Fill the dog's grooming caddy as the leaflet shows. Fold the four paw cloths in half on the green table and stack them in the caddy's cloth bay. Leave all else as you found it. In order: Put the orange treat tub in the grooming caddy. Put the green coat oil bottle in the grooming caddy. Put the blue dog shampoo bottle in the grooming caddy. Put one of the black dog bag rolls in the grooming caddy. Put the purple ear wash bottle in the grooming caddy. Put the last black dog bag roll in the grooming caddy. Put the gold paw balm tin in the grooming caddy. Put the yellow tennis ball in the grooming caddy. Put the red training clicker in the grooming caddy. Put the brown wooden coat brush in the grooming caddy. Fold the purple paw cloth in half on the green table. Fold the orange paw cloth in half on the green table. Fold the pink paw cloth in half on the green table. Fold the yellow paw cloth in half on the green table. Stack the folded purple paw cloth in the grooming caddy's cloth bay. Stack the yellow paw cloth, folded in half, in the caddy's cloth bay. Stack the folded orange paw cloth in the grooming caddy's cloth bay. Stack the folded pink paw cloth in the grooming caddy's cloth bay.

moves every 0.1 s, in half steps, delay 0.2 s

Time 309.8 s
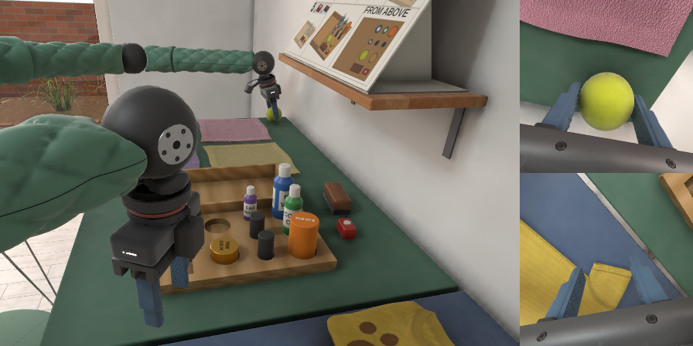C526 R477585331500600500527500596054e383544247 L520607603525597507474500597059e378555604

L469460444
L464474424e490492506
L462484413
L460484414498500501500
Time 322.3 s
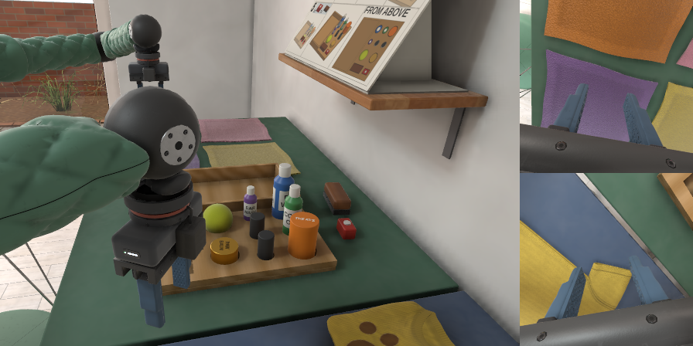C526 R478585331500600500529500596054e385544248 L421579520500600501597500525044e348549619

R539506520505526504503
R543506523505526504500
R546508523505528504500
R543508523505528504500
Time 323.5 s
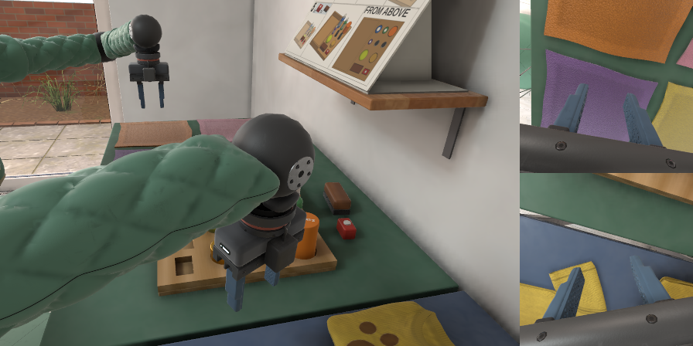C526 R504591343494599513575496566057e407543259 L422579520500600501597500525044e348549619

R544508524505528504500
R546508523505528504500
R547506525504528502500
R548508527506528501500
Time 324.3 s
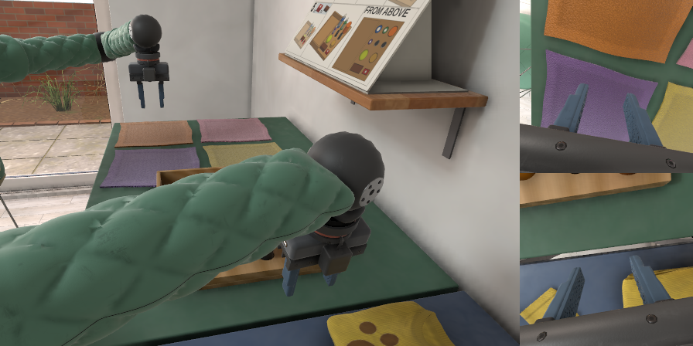C526 R527596353495597523596498529057e425543272 L422579520500600501597500525044e348549619

R571514552504522502500e564506568
R571522557503514501500
R570520562502508499500
R563520566
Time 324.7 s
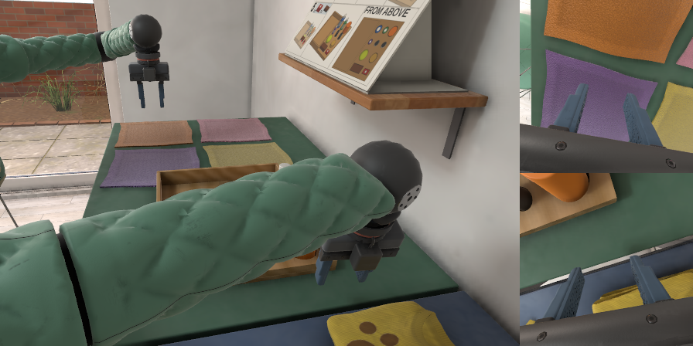C526 R539600361496596527599501513057e433544280 L422579520500600501597500525044e348549619

R556518569
R537516574
R518510576
R502504577
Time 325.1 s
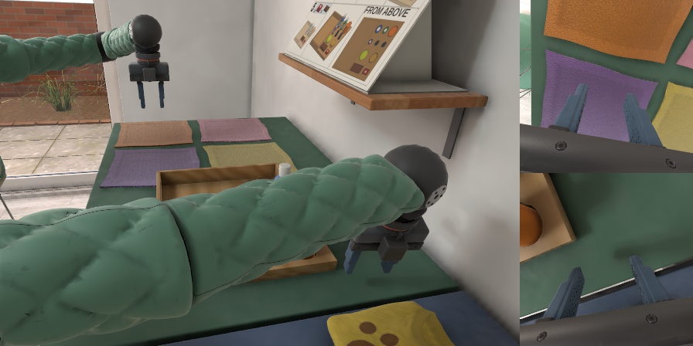C526 R554605375496596528600501510057e446546295 L422579520500600501597500525044e348549619

R490502577e529502550
R483502575
R484502572
R485504566
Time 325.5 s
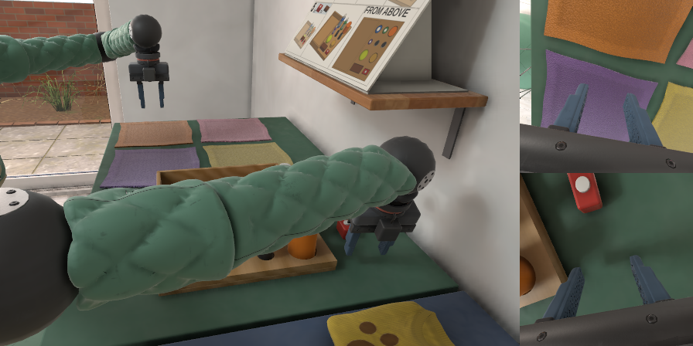C526 R556607392497596527600500510057e453546306 L422579520500600501597500525044e347549619

R487504558
R491504549
R492504540
R493504530
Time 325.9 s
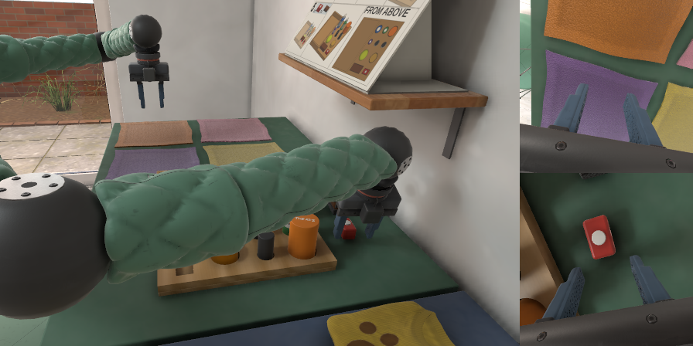C526 R553609406497596527600500510057e456547312 L422580521500600501597500525044e347549619

R496502524
R496500517
R496498509
hold
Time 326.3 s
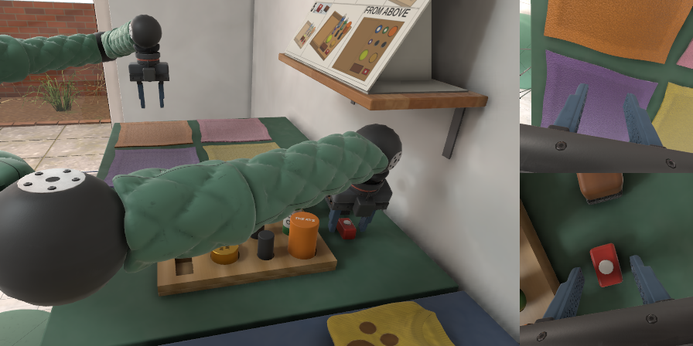C526 R553610412497596527600500510057e457548315 L421579521500600501597500525044e347549619

hold
hold
hold
hold
R501496497
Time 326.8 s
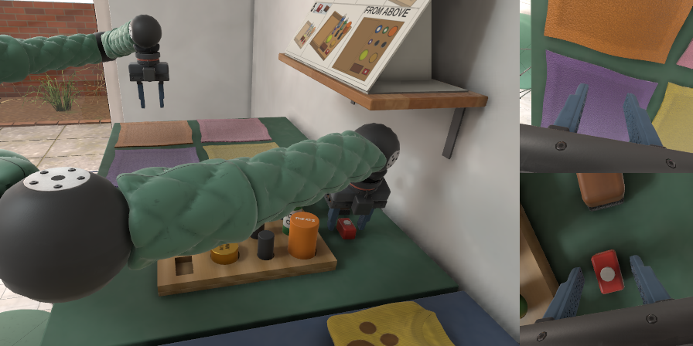C526 R553610413497596528600500510057e458548315 L421579521500600501597500525044e347549619

hold
hold
R497498499
hold
R497496499500500500495
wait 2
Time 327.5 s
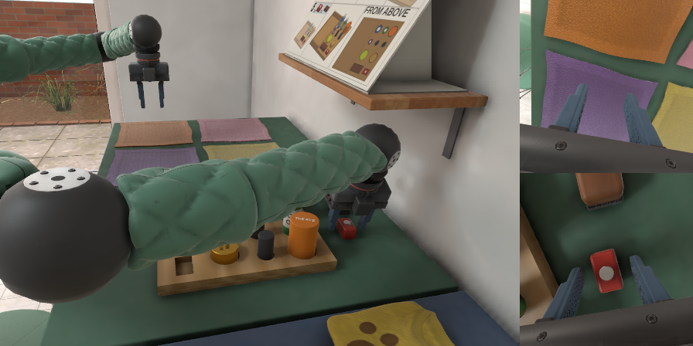C526 R553610413497596527600500510057e458548315 L421579521500600501597500525044e347549619

R499498498500500500495
hold
R497498499500500500495
R497496499
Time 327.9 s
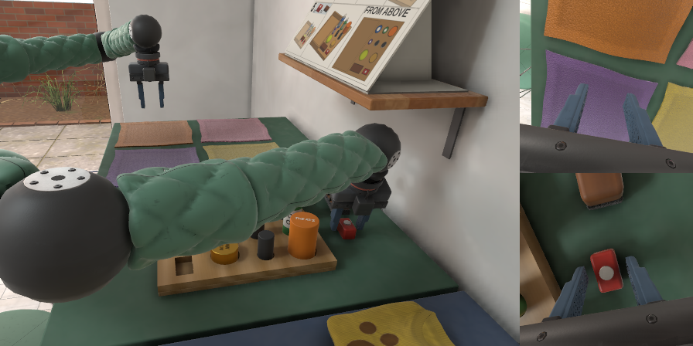C526 R553610413497596527600500510047e458548315 L421579521500600501597500525044e347549619

R497496499500500500495
hold
R497496499500500500495
hold
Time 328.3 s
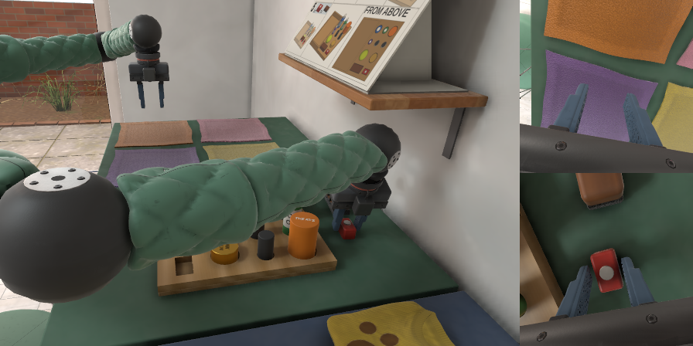C526 R553610413497596527600500510037e458548315 L421579521500600501597500525044e347549619

R499496498500500500495
hold
R498498501499500498495
hold
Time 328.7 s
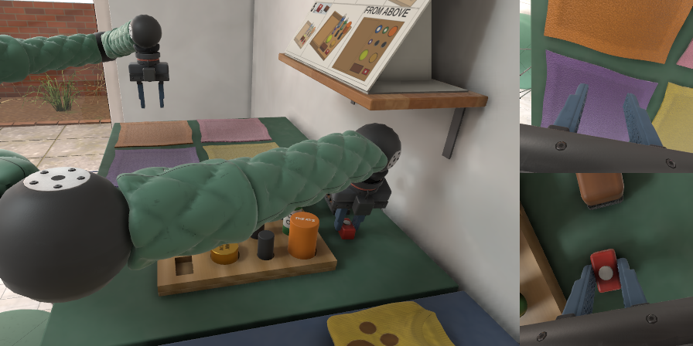C526 R553610413497596527600501510028e458548315 L421579521500600501597500525044e347549619

R497498499500500500495
hold
hold
hold
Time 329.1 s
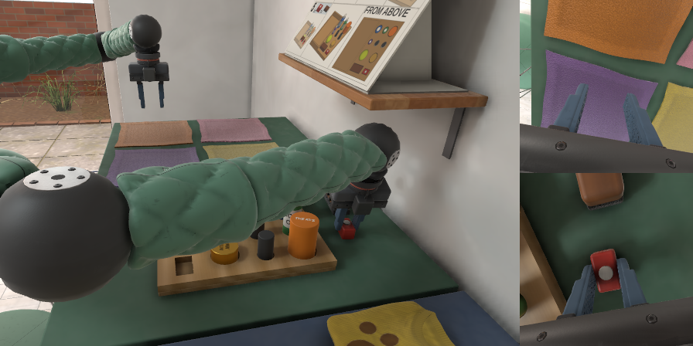C526 R553610413497596527600500510027e458548315 L421580521500600501597500525044e347549619

R499494498
R500490496
R501480490
R502474480
R506478454
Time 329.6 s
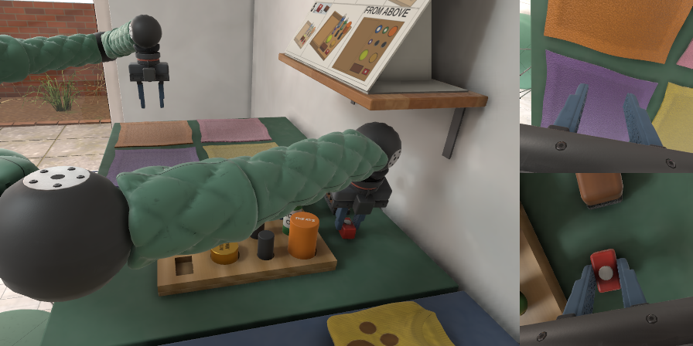C526 R553609412497596527600500510027e457547315 L422580521500600501597500525044e347549619

R511486424e491500478
R515492408e487502473
R514494406e487504473
R513496404e487508475
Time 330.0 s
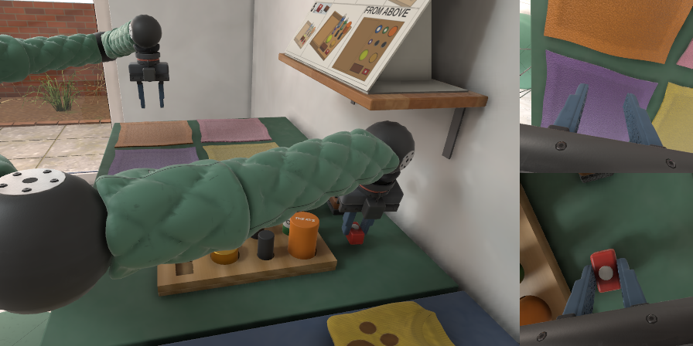C526 R555606398497596527600500510027e454546308 L421579521500600501597500525044e347549619

R508492408e484506475
R488486413e476500463
R466478420
R443470432
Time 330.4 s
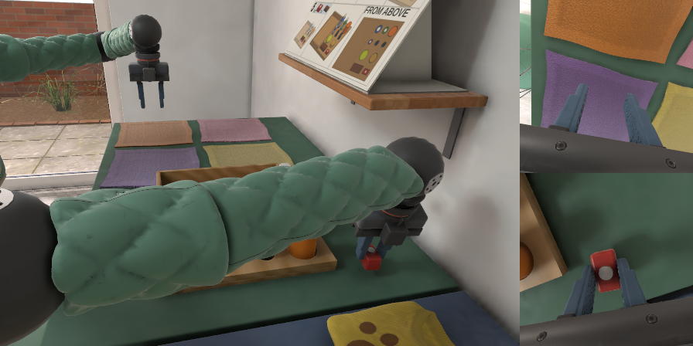C526 R556605379497596527600500510027e448545299 L422580520500600501597500525044e347549619

R426470450
R416470461
R415470466
R412474473501496502500
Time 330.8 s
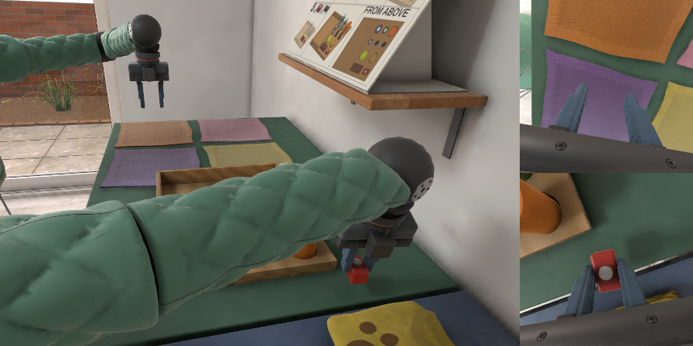C526 R542600367498596527600500509027e436544283 L421579520500600501597500525044e347549619

R409478480501494502500e454496453
R405482489501492502500e457496458
R402484495500492500500e457496461
R401488501498492501500
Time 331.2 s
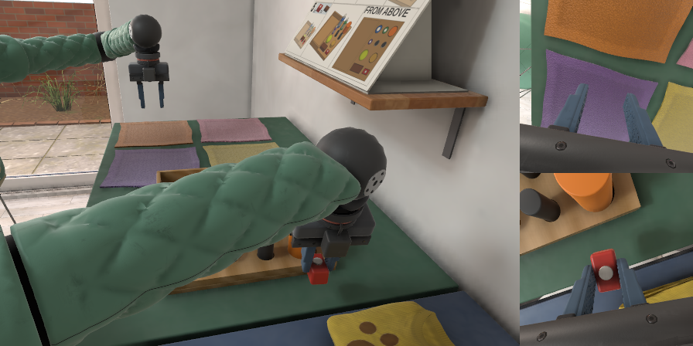C526 R526596363497596527599500512027e427543274 L422579520500600501597500525044e348549619

R402490503499490503500
R404490506501488502500
R404492509501490502500
R407494514501492502500
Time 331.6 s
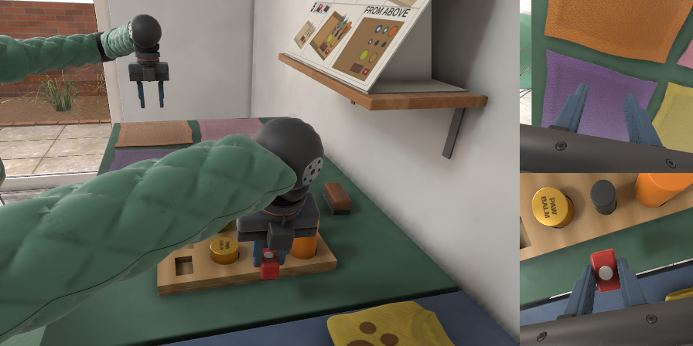C526 R506594363495596527598500519027e416543265 L422579520500600501597500525044e348549619

R411496521501494502500
R420500527500496500500
R426504533500496500500e493498497
R432506538e500496500
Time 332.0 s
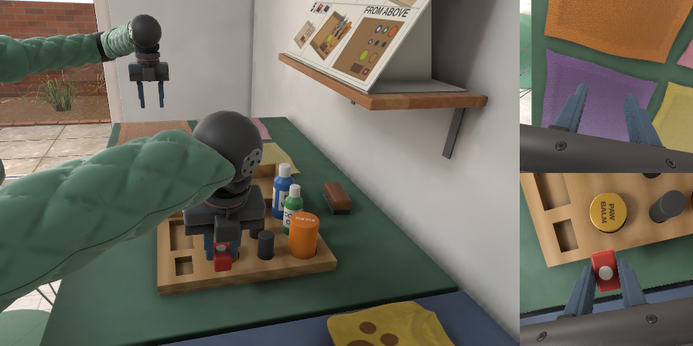C526 R486594367494596527597500524027e405545258 L421579520500600501597500525044e348549619

R437508540
R451520531
R470528519
R484528508
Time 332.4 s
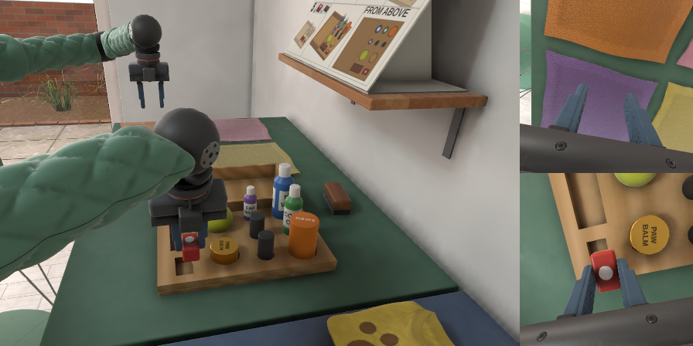C526 R474597375494596526597500525027e404544257 L421579520500600501597500525044e348549619

R494522502
R498512501
R498506501
hold
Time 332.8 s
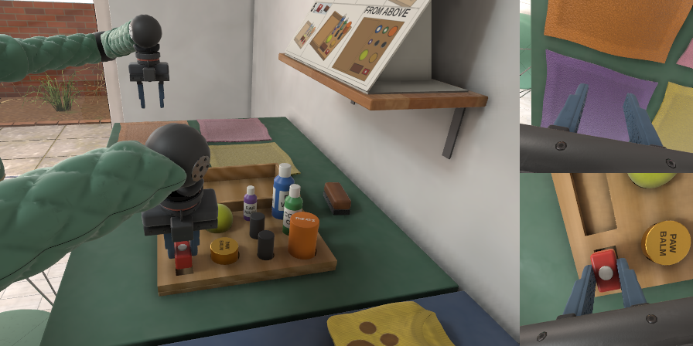C526 R472602375493596527597500525027e404546257 L422579520500600501597500525044e348549619

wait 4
R498498504
hold
hold
hold
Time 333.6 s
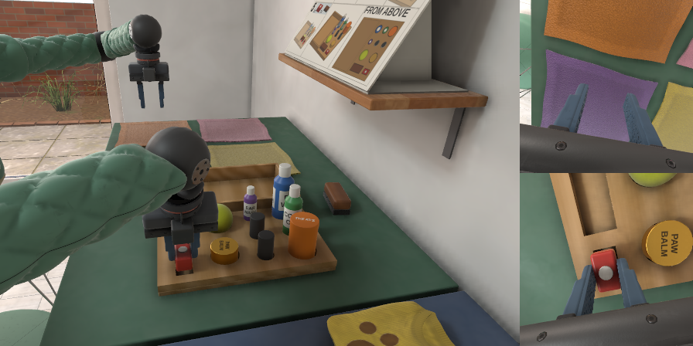C526 R472603376493596527597500525027e404546257 L422579520500600501597500525044e348549619

hold
R498498501
R500500500
R500504500
R498508501
R497508502
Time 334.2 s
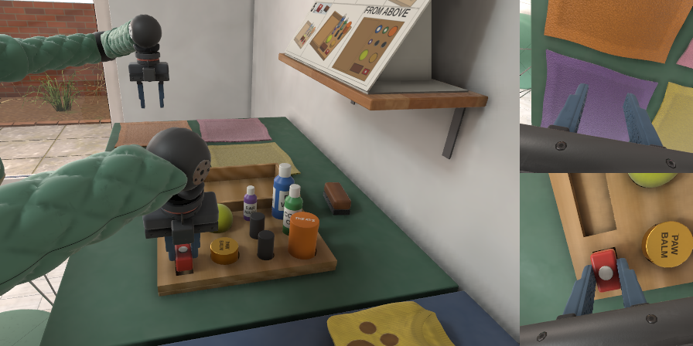C526 R472603376493596527597500525027e404546257 L422579520500600501597500525044e348549619

R498508501
R498508501
R498508501
R498508501
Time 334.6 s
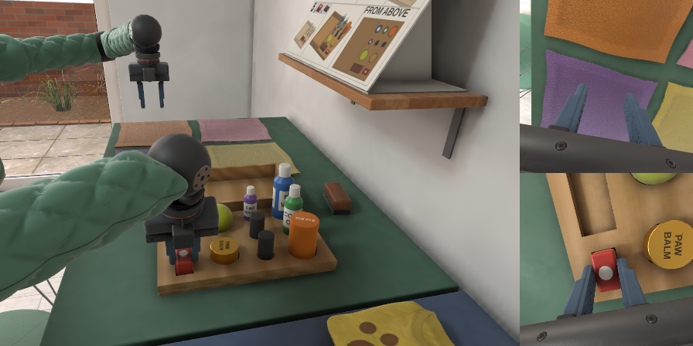C526 R472606376493596527597500525027e404546257 L422579520500600501597500525044e348549619

R497508499
R497508499
R498496501
hold
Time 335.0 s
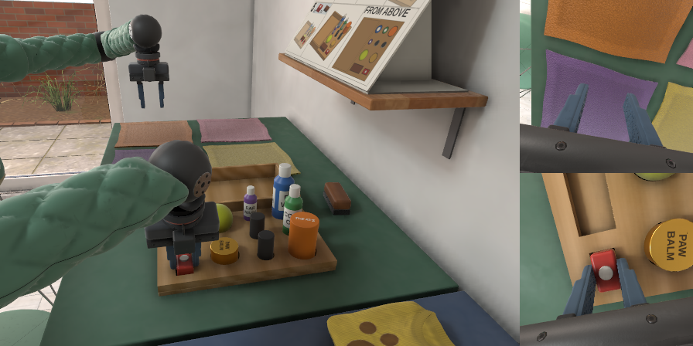C526 R472608376493596527597500525027e404547257 L422579520500600501597500525044e348549619

hold
hold
hold
hold
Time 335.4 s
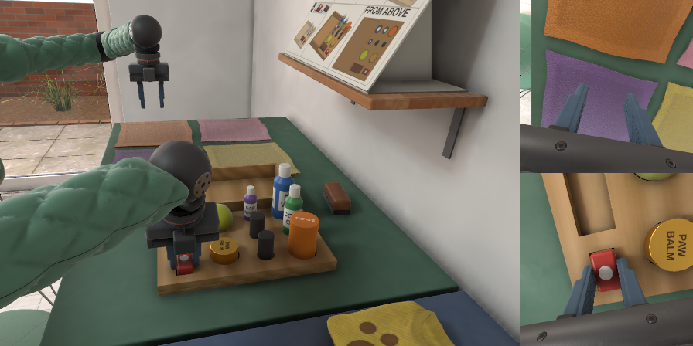C526 R472608376493596527597500525027e404547257 L422579520500600501597500525044e348549619

R497496502500500500515
hold
hold
R497498499
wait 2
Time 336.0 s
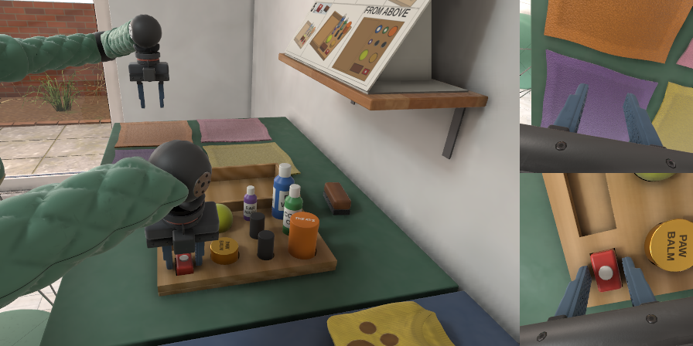C526 R472608376493596527597500525042e404547257 L422579520500600501597500525044e348549619

R498496501
R498492501
R499484498
R500472496
R502460492
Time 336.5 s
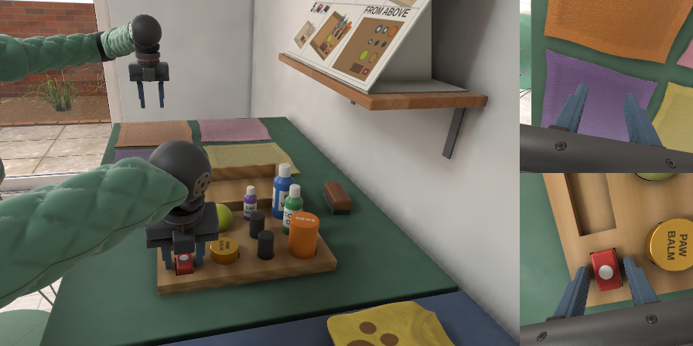C526 R472607376493596527597500525042e404547257 L422579520500600501597500525044e348549619

R510448486
R520444480
R546460471
R568482466
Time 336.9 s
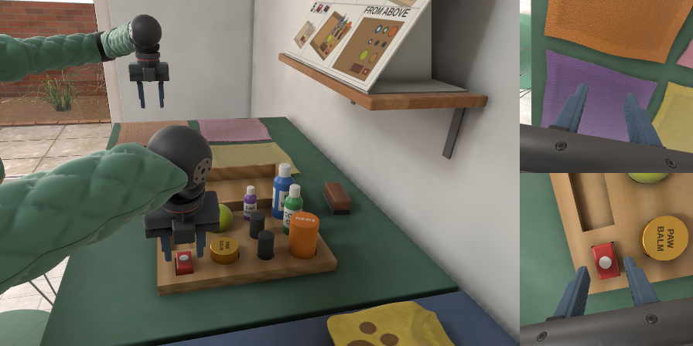C526 R474599373493596527597500525042e403545256 L422579520500600501597500525044e348549619

R582496462
R587498462500500500503
R586498467500502500500e538496526
R587500473499504498508e543492530
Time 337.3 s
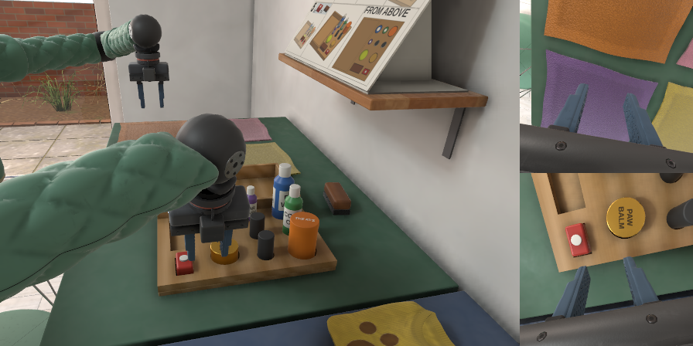C526 R489596365493596527597500525042e407546258 L422579520500600501597500525044e348549619

R590500481499506498500
R592502492502508499509
R593504501502512499500
R592508508502514499507
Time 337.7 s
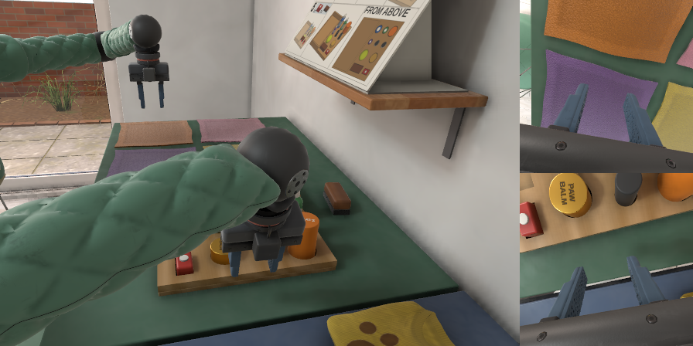C526 R508596360493596528598501522059e415545264 L421579520500600501597500525044e348549619

R591508516502512499500
R590510523502512499505e570502565
R589512531501510497500e569502568
R582514540501508497500e570504574
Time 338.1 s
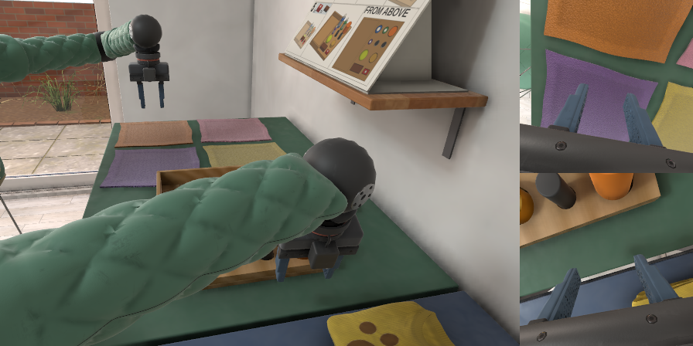C526 R528598361495595530599501514071e427545274 L422579520500600501597500525044e348549619

R579516550499506498500
R574518557
R568518566
R559518571
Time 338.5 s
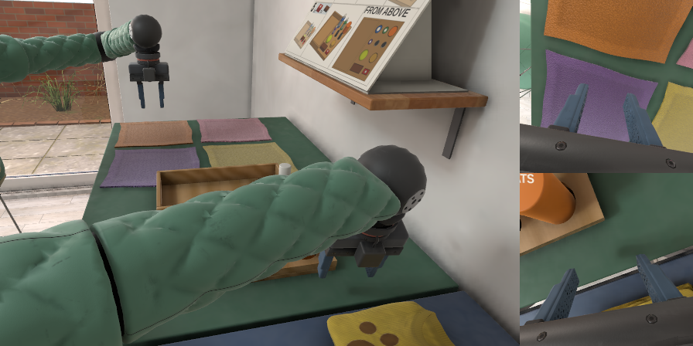C526 R544602367497595531600501509071e437546284 L422579520500600501597500525044e348549619

R542514578
R525510584
R506502588
R495498589e535504563
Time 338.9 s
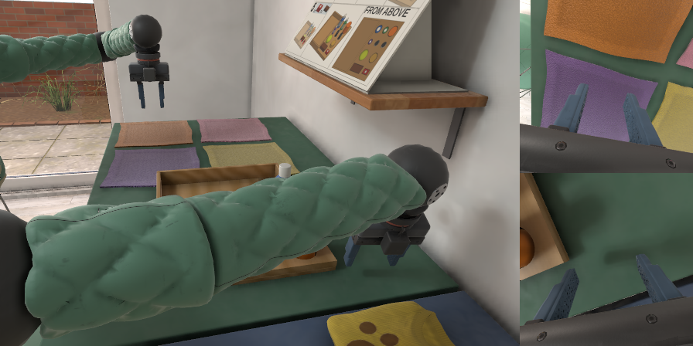C526 R557607383497595530600501508071e451548302 L422580520500600501597500525044e348549619

R489498587e529500557
R488498586e531500561
R487500588
R489496587
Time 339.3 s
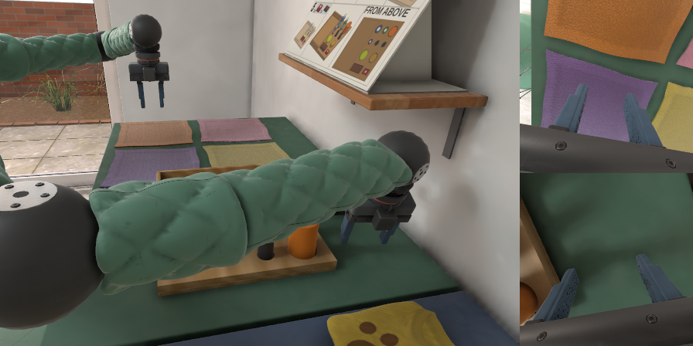C526 R557607402497595530600500508071e456547312 L421580521500600501597500525044e347549619

R489498583
R489500576
R490500570
R491500560
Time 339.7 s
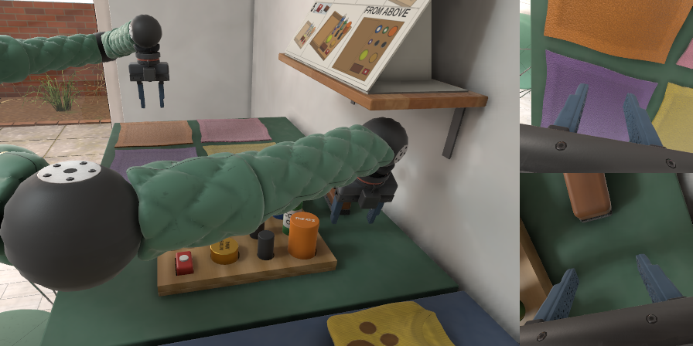C526 R556608419497595530600500508071e460548322 L422579521500600501597500525044e348549619

R493502552
R492502548
R494502546
R493500545
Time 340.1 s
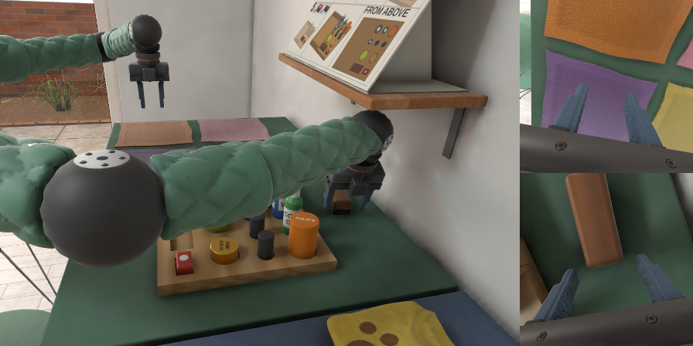C526 R554609432497595530600500508071e463548329 L421580521500600501597500525044e347549619

R494500539e513506546
R495500529e510504539
R497500521e510504534
R498500511 Le510512496
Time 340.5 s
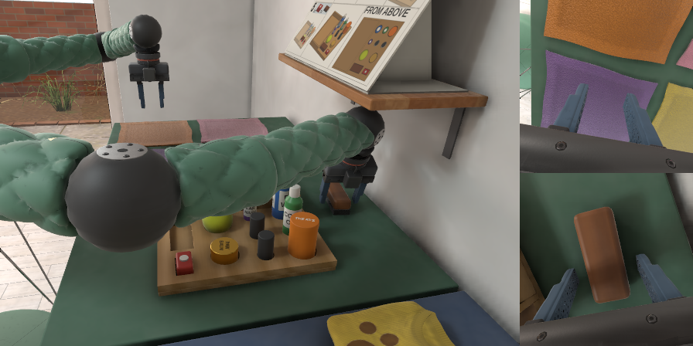C526 R554609441497595530600500508071e465548335 L422579521500600501597500525044e347548619

hold
Re503512517
hold
hold
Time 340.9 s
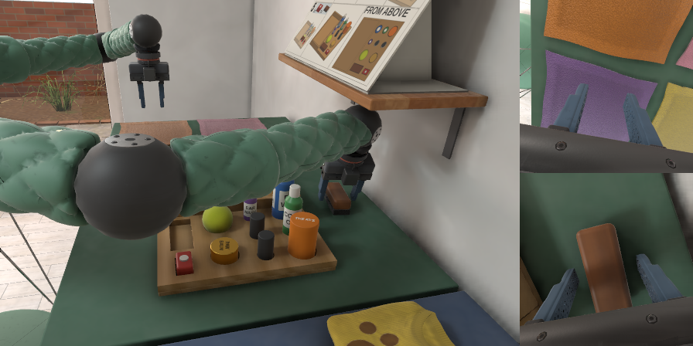C526 R554609444498595530600500508071e466547336 L422579521500600500597500525044e347549619

R499496498502500499493
hold
hold
R499496498500500500493
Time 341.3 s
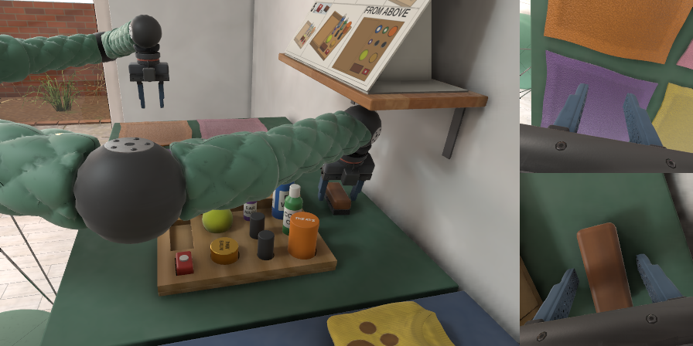C526 R553610444498595530600500508071e465548336 L421580521500600500597500525044e347549619

hold
R497498499500500500493
hold
R499496498500500500493
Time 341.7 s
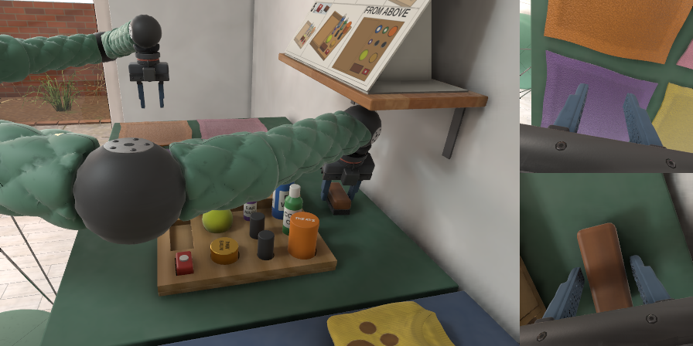C526 R553610444498595530600500508057e465548336 L421580521500600500597500525044e347549619

hold
R499496498500500500493
hold
hold
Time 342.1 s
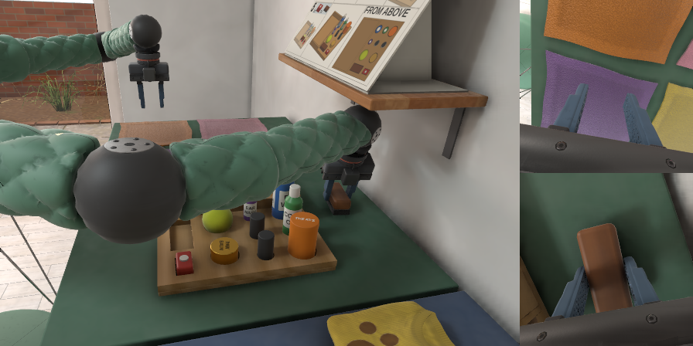C526 R554610444498595530600500508043e466548336 L421580521500600500597500525044e347549619

hold
R498498497500500500493
R498498497500500500504
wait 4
R498494497
R500488496
R501480487
R503474475
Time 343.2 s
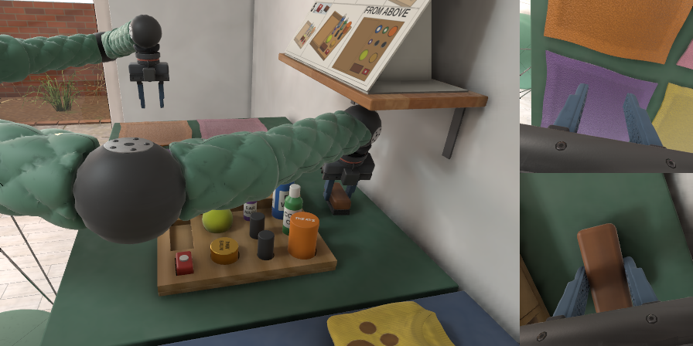C526 R554609443497595530600500508041e465548336 L421580521500600500597500525044e347549619

R508480445
R514490418
R516498402
R517498397
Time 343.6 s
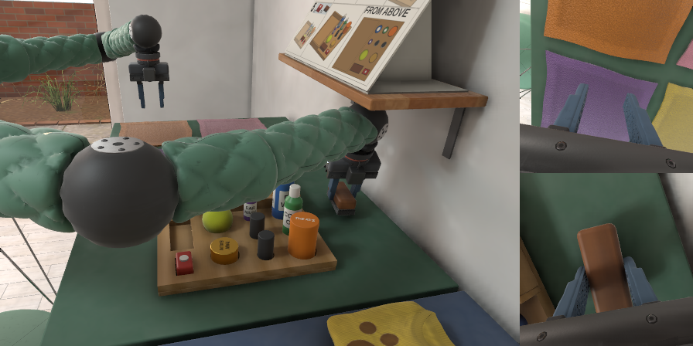C526 R555606433498595530600500508041e463547329 L421580521500600500597500525044e347549619

R517496399e486504464
R516496402
R516496405
R516498402
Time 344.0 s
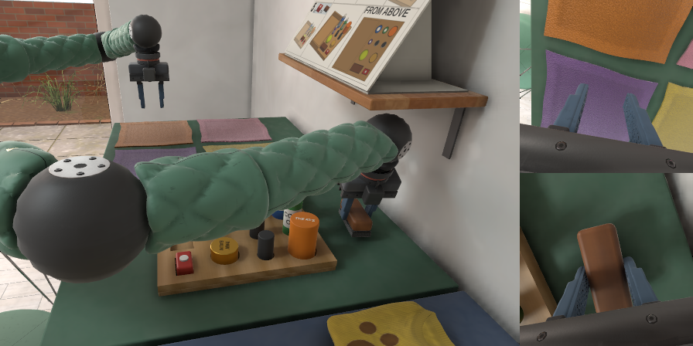C526 R559606415498595531600500508041e460547321 L421580521500600501597500525044e347549619

R514492403
R510486404
R502476402
R492468405e481492462
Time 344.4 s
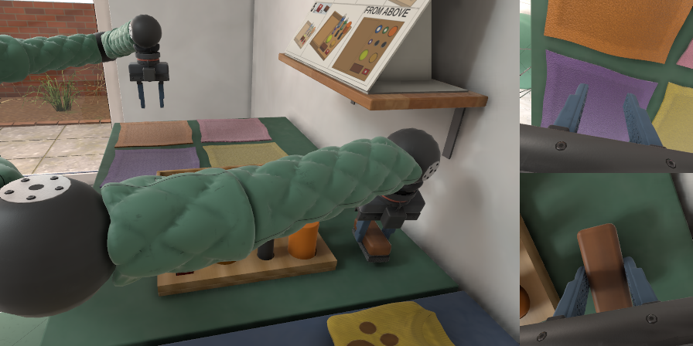C526 R562605394497595530600500508041e456548311 L422579521500600501597500525044e347549619

R478462412e476486458
R463462419
R440466436
R421470450
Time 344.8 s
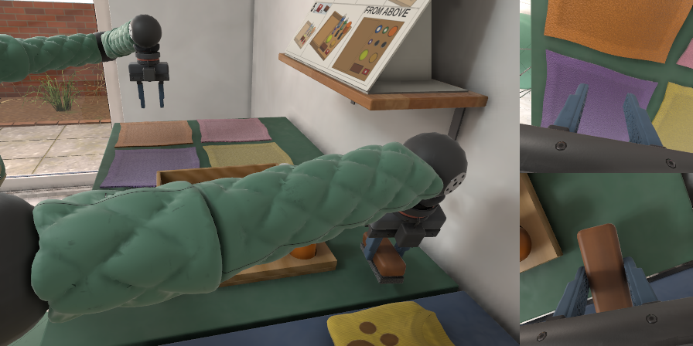C526 R558599373498595530600500508041e446545296 L421579520500600501597500525044e347549619

R412474461
R409474468
R406476474e448498443
R404480480501498502500e448494448
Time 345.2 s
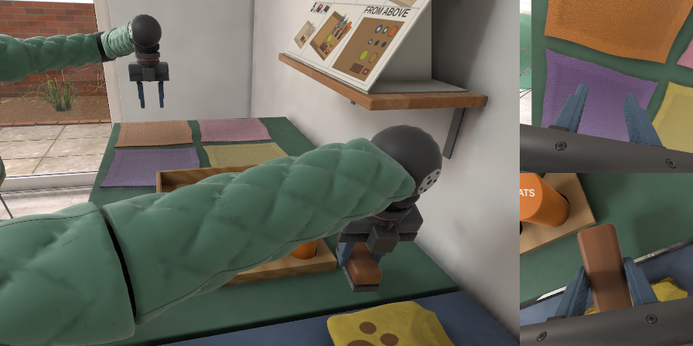C526 R543594365498595530600499508041e437544284 L421579520500600501597500525044e347549619

R400484485501496502500
R398486491499494503500
R398488500499492503500
R399492505501490502500
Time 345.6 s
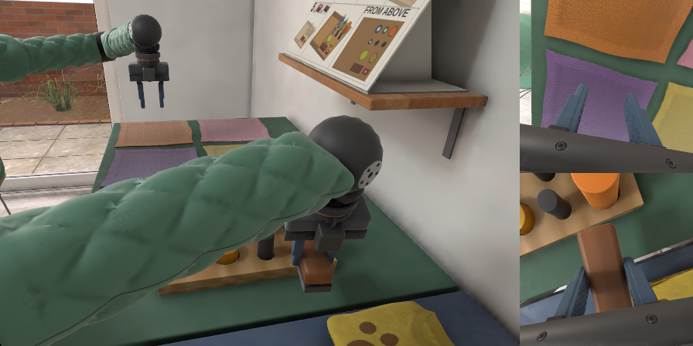C526 R523591361498595530600499510041e423543270 L421579520500600501597500525044e348549619

R397494509500490500500
R398494510500490500500
R397494513499488503500e462500474
R402494517499490503500e467496478
